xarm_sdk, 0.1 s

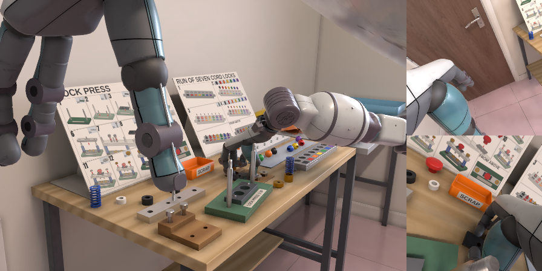R 780 -328 4, 0 0 -100, 95 -30 0, 12, tips 24 34 133, 26 79 135, 9 54 84. L 598 428 306, 0 0 -100, -100 0 0, 119, tips 22 14 152, 30 -130 154, 6 -130 154. Base. Camera 396 625 387, 45 -86 -24, -88 -47 2
right.set_servo_cartesian([780.2, -328.3, 4.2, -180.0, 0.0, 72.7])
right.set_gripper_position(86)
right.move_thumb(24.0, 34.4, 133.3)
right.move_index(26.0, 79.3, 135.1)
right.move_middle(8.5, 54.4, 83.7)
left.set_servo_cartesian([598.1, 428.3, 306.3, 179.9, 0.0, -89.9])
left.set_gripper_position(850)
left.move_thumb(21.5, 13.6, 151.9)
left.move_index(29.9, -129.6, 153.6)
left.move_middle(5.8, -130.2, 154.5)
base.move(0.0, 0.0, 0.0)

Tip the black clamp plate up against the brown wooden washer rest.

right.set_servo_cartesian([783.8, -336.0, 18.2, -180.0, 0.0, 76.7])
right.set_gripper_position(0)
right.move_thumb(25.0, 38.4, 132.3)
right.move_index(27.0, 75.3, 134.1)
right.move_middle(8.5, 54.2, 83.4)
base.move(0.2, 0.1, 0.0)
